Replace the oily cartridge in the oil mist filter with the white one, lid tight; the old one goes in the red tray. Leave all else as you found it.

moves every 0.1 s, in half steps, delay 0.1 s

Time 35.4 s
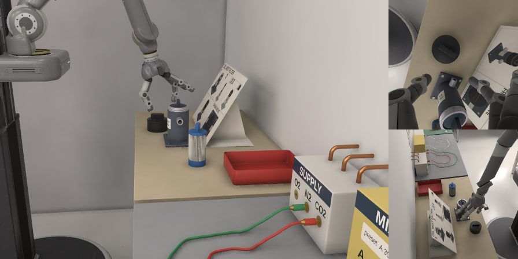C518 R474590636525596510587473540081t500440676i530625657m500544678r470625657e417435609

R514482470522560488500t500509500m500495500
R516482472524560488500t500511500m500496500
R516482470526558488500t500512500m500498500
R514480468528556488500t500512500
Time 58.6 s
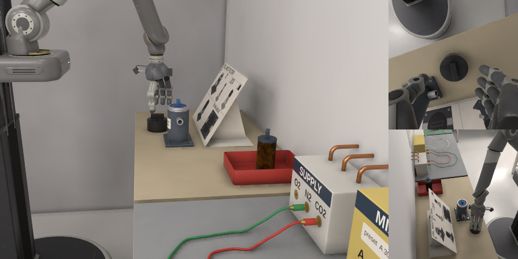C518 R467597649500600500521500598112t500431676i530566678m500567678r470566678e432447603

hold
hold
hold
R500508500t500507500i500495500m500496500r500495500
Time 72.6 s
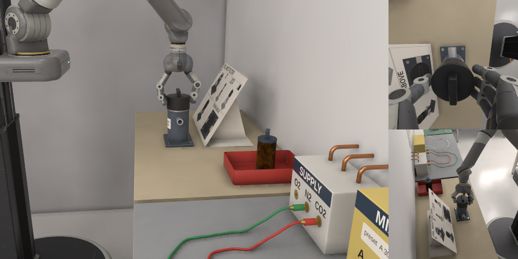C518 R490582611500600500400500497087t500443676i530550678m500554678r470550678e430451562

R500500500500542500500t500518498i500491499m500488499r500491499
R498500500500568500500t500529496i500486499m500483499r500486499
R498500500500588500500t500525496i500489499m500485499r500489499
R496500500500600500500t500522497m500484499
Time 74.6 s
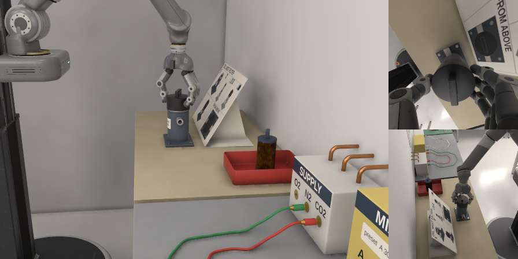C518 R490582611500600500585500447084t500446676i530545678m500553678r470545678e426440596

R500500500500604500500m500493500
R500500502500604500500
R500500500498604500500t500505500
R500500500498604500500
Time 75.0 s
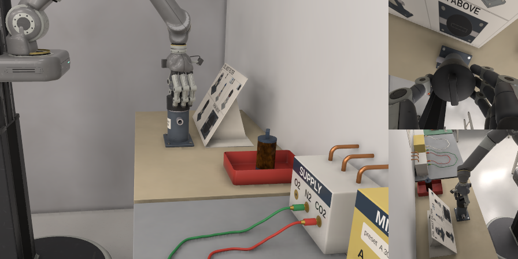C518 R490582611500600500520500402084t500446676i530545678m500553679r470544678e424440604

R500500500500604500500
R500500500500604500500e494502532
R500502500498604500500m500493499
R498502500498606500500
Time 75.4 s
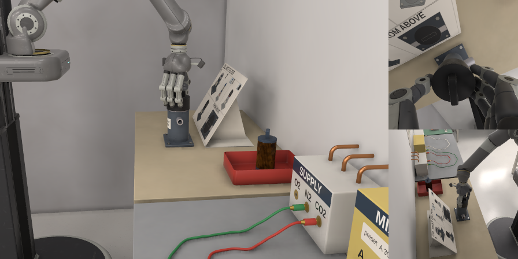C518 R490582611500600500443500418084t500446676i530545678m500553678r470544678e423441612

R498500500500604500500
R498500500500604500500
R498500500498604500500
R500500500498586500500t500503500m500497500e496510532
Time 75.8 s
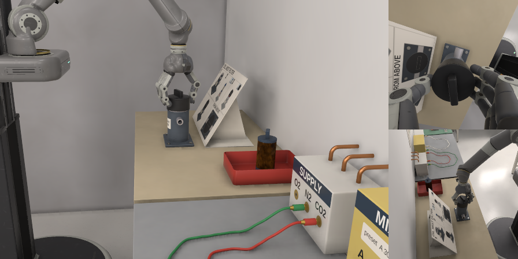C518 R490582611500600501403500476084t500446676i530545678m500552678r470544678e422442619

R500500500500550500500t500501500i500501500m500501500
R500500500500522500500t500499500i500502500m500502500r500502500e498506518
Rt500497500i500503500m500503500r500503500
Rt500496500i500504500m500504500r500505500
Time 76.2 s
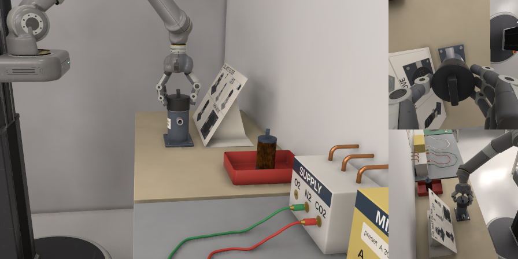C518 R490582611500600500401500511087t500444676i530547678m500555678r470545678e421444625

R498500498500500500500t500492500i500512500m500507500r500512500
Rm500504500r500512500
R500500500t500497500m500501500
hold
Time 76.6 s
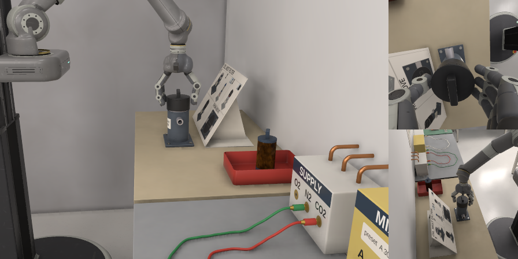C518 R490582611500600500401500511099t500438676i530558678m500560678r470557678e421444625

R500500500500486500500
R500500500500460500500
R500500498500432500500
R500500500500410500500
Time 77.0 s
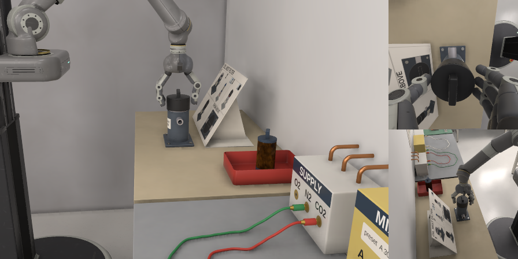C518 R490583611500600500402500481098t500438676i530558678m500559678r470558678e422443622

R500498500500398500500
R500498500500394500500
R500500500500392500500
R500500500500394500500
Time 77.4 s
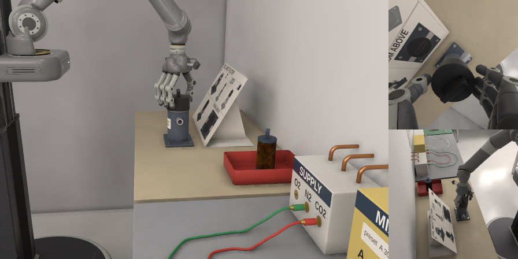C518 R490582611500600500438500422098t500438676i530558678m500559678r470558678e423441616

R500500500500396502500
R500500500500394502500
R500500500502394500500e506496452
R500500500502394500500
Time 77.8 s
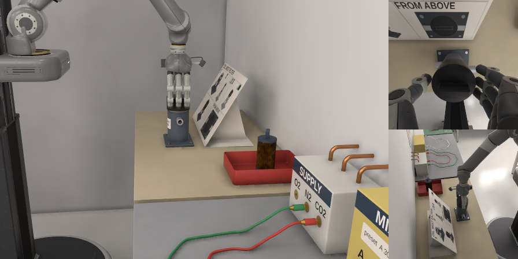C518 R490583611500600499515500401098t500438676i530558678m500559678r470558678e424440607

R500498498500394500500
R500500500500394500500
R500500500500396500500
R500500498500396500500
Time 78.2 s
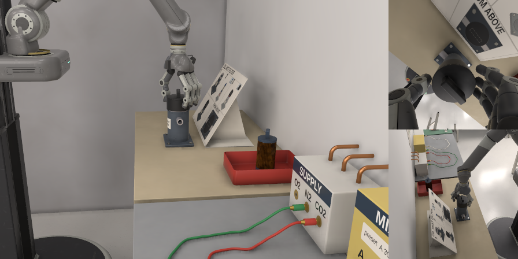C518 R490582611500600500588499453098t500438676i530558678m500559678r470558678e426440596

R500500500500394502500
R500500500500394502500
R500500500500394500500
R498500500500396500500e506508456
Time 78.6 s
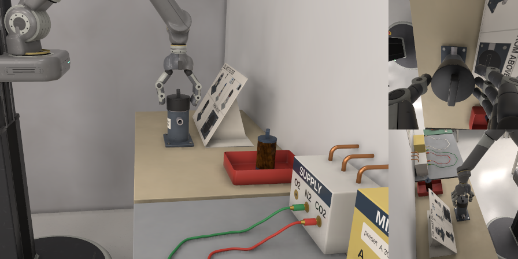C518 R490582611500600500597500523098t500438676i530558678m500559678r470558678e427441591

R498500500500394500500
R500500498500394502500
R500500500500394502500
R502500500500394500500
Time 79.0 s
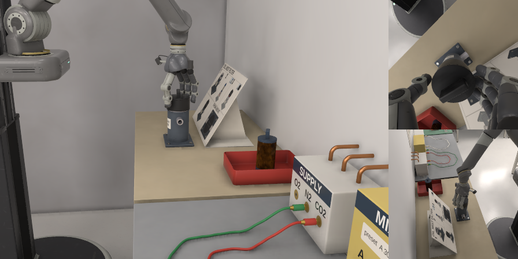C518 R490582611500600500540500592098t500438676i530558678m500559678r470558678e428443580

R500500500500396500500
R500500500500396500500
R500500500500394500500
R500500500500394502500
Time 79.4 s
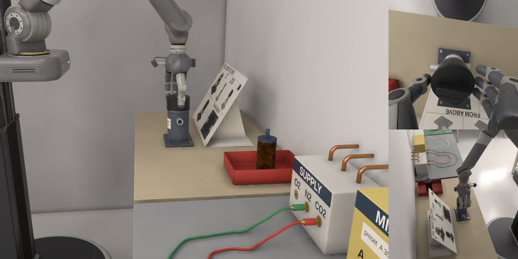C518 R490582611500600500460500592098t500438676i530558678m500559678r470558678e429446573

R500500500500396500500
R500500500500398500500
R498500500500398500500
R500500500500398500500
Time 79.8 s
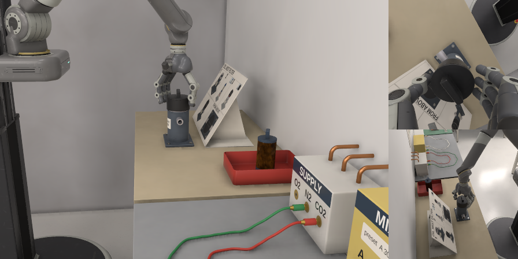C518 R490582611500600500406500535098t500438676i530558678m500559678r470558678e430449566

R500500500500412500500t500508500i500493500m500494500r500493500e506524462
R500500500500444500500t500513500i500488500m500488500r500488500
R502500498500472500500i500488500m500488500r500488500
Rt500499500i500499500m500499500r500499500
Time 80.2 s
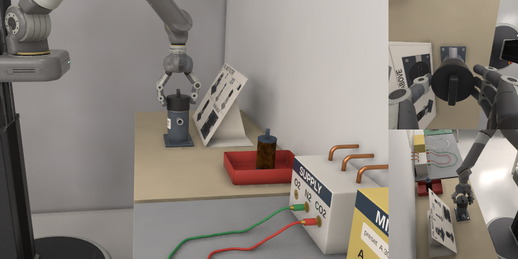C518 R490582611500600500401500488086t500444676i530549678m500553678r470549678e431452561

Rt500511499i500498500m500494500r500498500
Rt500523497i500492499m500487499r500492499
Rt500530495i500488498m500484498r500488498
R498500502500510500500i500490499m500483499r500490499
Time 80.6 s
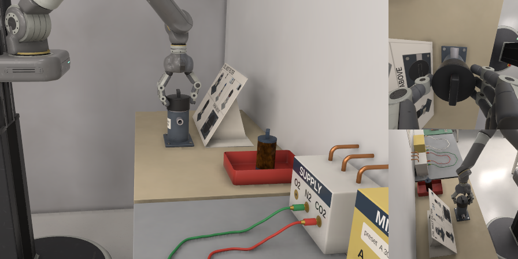C518 R491582611500600500401500488084t500447676i530545678m500554678r470545678e431452561

R496500500500534500500t500532493i500486498m500475497r500485498
R496500500500562500500
R496500502500586500500
R496500502500598500500
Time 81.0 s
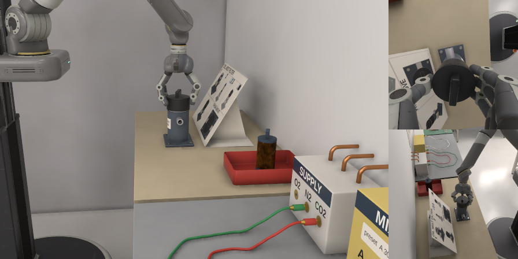C518 R491582611500600500405500530083t500447676i530543678m500553678r470544677e431450564

R496500502500604500500
R496500502500604500500e496486524
R498500502500604500500
R498500502500604500500
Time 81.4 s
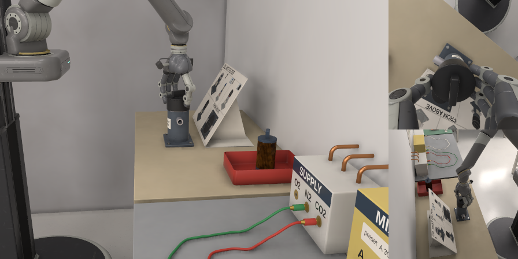C518 R491583611500600500454500589083t500447676i530543678m500553678r470544678e430447570

R498500504500604500500
R498500504500606500500
R498500502500608500500
R498500502500608500500
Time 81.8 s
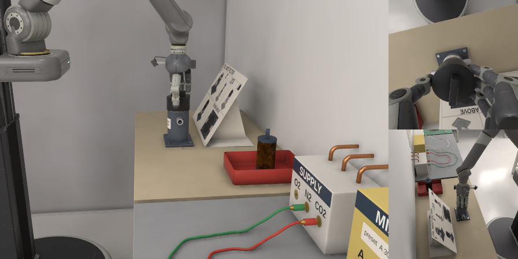C518 R490583611500600500523500597083t500447676i530543678m500553678r470544677e429445575

R500500502498608500500
R500500502498608500500e496492534
R500500502500608500500
R500500502500608500500
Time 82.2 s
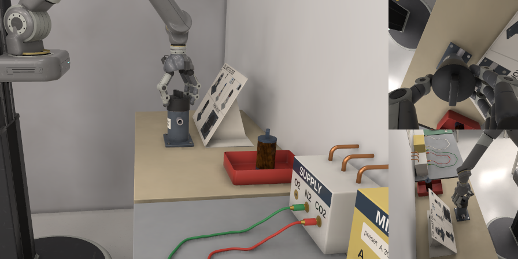C518 R490583611500600500592500539083t500447676i530543678m500553678r470544678e427442585

R500500502500606500500
R500500502500606500500
R500500502500606502500
R500500500500606502500
